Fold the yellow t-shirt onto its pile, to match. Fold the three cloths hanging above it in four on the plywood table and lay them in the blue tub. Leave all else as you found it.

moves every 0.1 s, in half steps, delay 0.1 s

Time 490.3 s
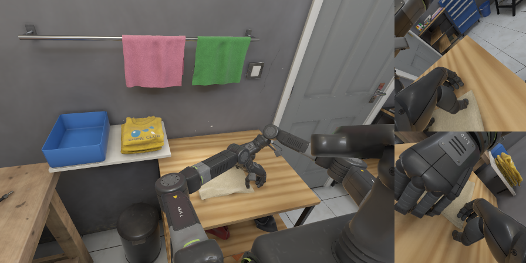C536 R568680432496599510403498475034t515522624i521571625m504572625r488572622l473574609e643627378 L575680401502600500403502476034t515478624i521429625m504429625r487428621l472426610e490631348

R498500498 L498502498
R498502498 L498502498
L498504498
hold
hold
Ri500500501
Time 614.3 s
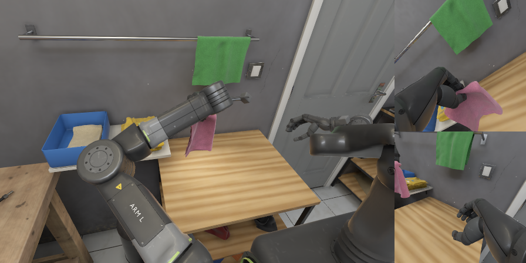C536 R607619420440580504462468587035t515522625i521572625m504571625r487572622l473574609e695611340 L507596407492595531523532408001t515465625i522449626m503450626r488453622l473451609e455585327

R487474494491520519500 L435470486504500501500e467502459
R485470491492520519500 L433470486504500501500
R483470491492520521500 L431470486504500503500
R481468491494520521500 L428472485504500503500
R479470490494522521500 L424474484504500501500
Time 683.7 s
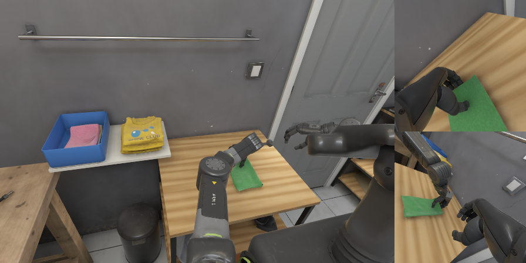C536 R616639427471594518419466548034t515522624i521572625m504572625r488572621l472574610e690618345 L565681439501600496523496403045t515483624i521423625m504424625r487423622l472421609e520619355

Lt500495500i500505500m500505500r500506500l500504500
L499504496
Lt500495500m500505500r500506500l500504500
Lt500495500i500505500m500505500r500506500l500504500
Li500505500m500505500r500506500l500504500
Lt500496500i500505500m500505500r500506499l500505500
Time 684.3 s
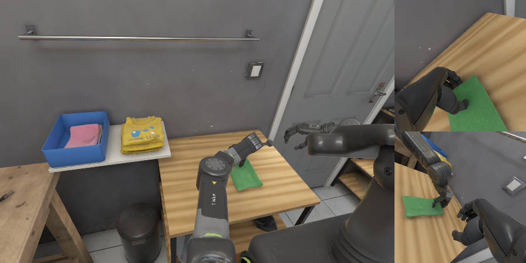C536 R616639427471594518419466548034t515522624i521572625m504572625r488572621l472574610e690618345 L565681439501600496523496403035t515478624i521426625m504430625r487432622l472427609e520619355

L499502496t500495500i500505500m500505500r500506499l500505500
Lt500495500i500506500m500505500r500506500l500505500
L501504496t500494500i500506500m500505500l500505500
Lt500494500i500506500m500505500r500505500l500506500
Lt500493500i500506500m500505500r500506500l501506500
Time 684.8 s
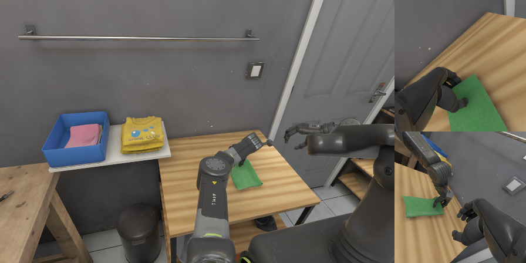C536 R616639427471594518419466548034t515522624i521572625m504572625r488572621l472574610e690618345 L565681439502600496524495403025t515474625i521432626m504437625r487440622l472434609e520619355

Lt500493500i500507500m500505500r500506500l501506500
Lt501497499i500507500m500505500r500506500l500506500
Li500507500m500505500r500506500l500506500
L496504497i500508499m500506500r500506500l500506500
L499502496i500508499m500506499r500505500l500506500
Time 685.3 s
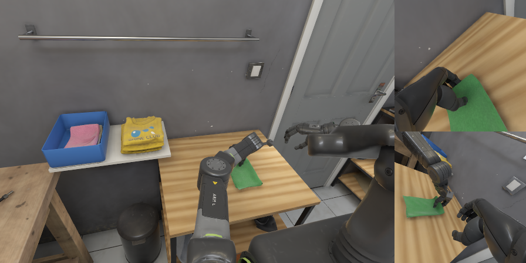C536 R616639427471594518419466548034t515522624i521572625m504572625r488572621l472574610e690618345 L565681439502600495523495403015t515472625i521441626m504444626r487449622l472444610e520619355

Li500507500m500506500l500506500
Li500506500m500505500
L499504496t500498500i500507499m500505500
L499504496t501491498m500502498
Lt502478494i499510496m500505497
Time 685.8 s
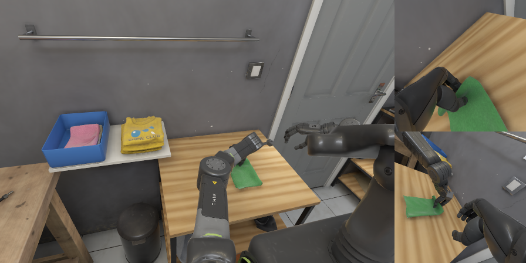C536 R616639427471594518419466548034t515522624i521572625m504572625r488572621l472574610e690618345 L565681439502600496523495403007t515473625i522450626m504451626r487453622l472451610e520619355

Lt503468489i498515493m501507496
Lt504468488i497517492m501508496
hold
Li499518492m500510495
Lt504470487i497518492
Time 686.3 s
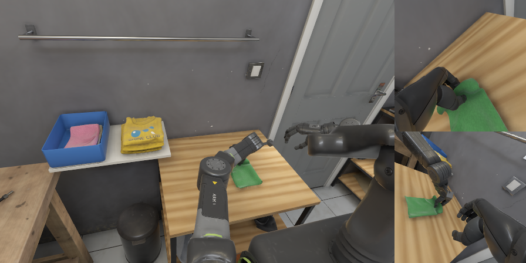C536 R616639427471594518419466548034t515522624i521572625m504572625r488572621l472574610e690618345 L565680439502600495523495403001t514467624i523450626m504451626r487452623l472451610e520619355

Lt504469487
Lt504468487i496518491m503510495
hold
hold
L496504497
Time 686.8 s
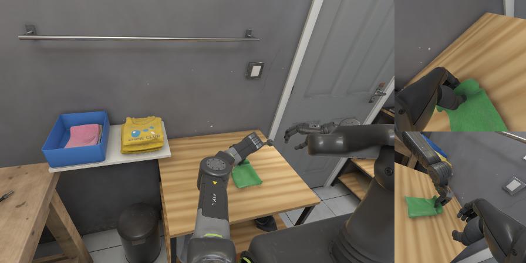C536 R616639427471594518419466548034t515522624i521572625m504572625r488572621l472574610e690618345 L565680439502600495523495403001t514467624i522450626m502451626r487452622l472451610e520619355

Li496519491
hold
L496502497
hold
hold
L498504498
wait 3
L497490495502498500500
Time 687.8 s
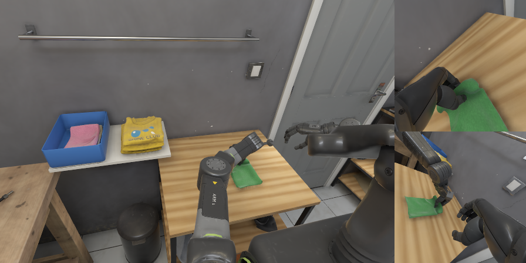C536 R616639427471594518419466548034t515522624i521572625m504572625r488572621l472574610e690618345 L565680439502600495523495403001t514467624i522450626m502451626r487452622l472451610e520619355

L497474493
L498452489506498501500
L499434486508500501500
L500426480509500504500
L502428478508500503500
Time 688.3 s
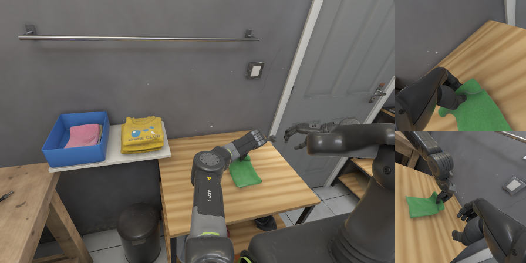C536 R616639427471594518419466548034t515522624i521572625m504572625r488572621l472574610e690618345 L565668436500600501524501403001t514466624i522450626m502451626r487452622l472451610e513613356

L504432476508500501500e479458502
L502432476510500502500
L498432479509500504500
L495430481506500501500
L489430484506500501500
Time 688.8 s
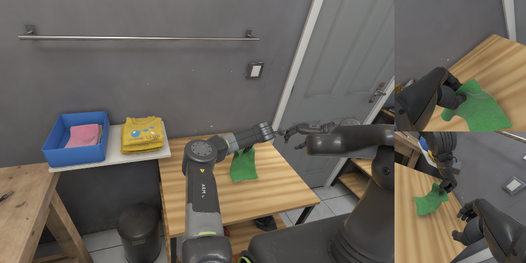C536 R616639427471594518419466548034t515522624i521572625m504572625r488572621l472574610e690618345 L565653432498600508524508403001t514466624i522450626m502451626r487452622l472451610e508604357

L485430483506500501500
L479432484506500501500
L478436486504500501500e479462492
L480448488502500502500
L483462491502500502500
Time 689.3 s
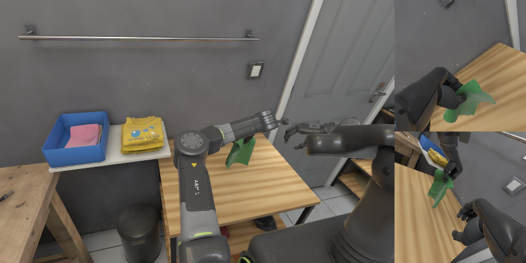C536 R616639427471594518419466548034t515522624i521572625m504572625r488572621l472574610e690618345 L560634429497599513524513404001t514466624i522450626m502451626r487452622l472451610e501593355

L489480494
hold
L498496498
hold
hold
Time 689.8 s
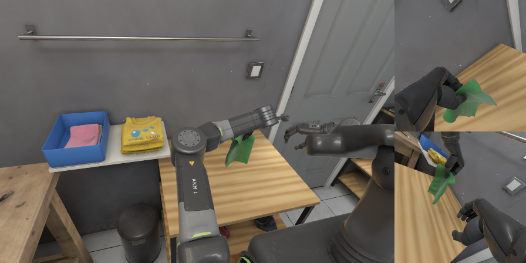C536 R616639427471594518419466548034t515522624i521572625m504572625r488572621l472574610e690618345 L559632428496599513524514404001t514466624i522450626m502451626r487452622l472451610e500592354

hold
hold
hold
hold
hold
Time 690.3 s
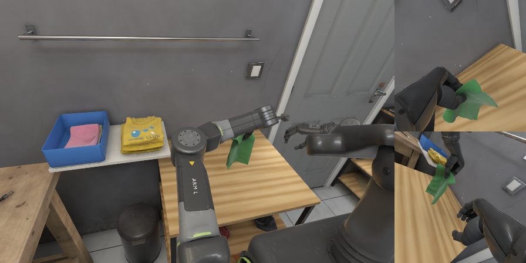C536 R616639427471594518419466548034t515522624i521572625m504572625r488572621l472574610e690618345 L559632428496599513524514404001t514466624i522450626m502451626r487452622l472451610e500592354

hold
hold
hold
hold
hold
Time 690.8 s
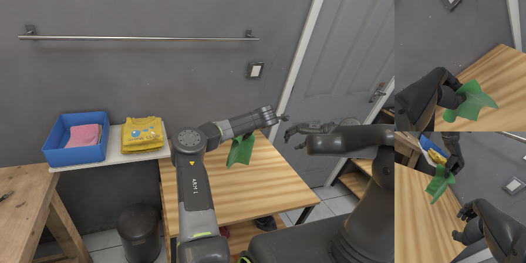C536 R616639427471594518419466548034t515522624i521572625m504572625r488572621l472574610e690618345 L559632428496599513524514404001t514466624i522450626m502451626r487452622l472451610e500592354

hold
hold
hold
hold
hold
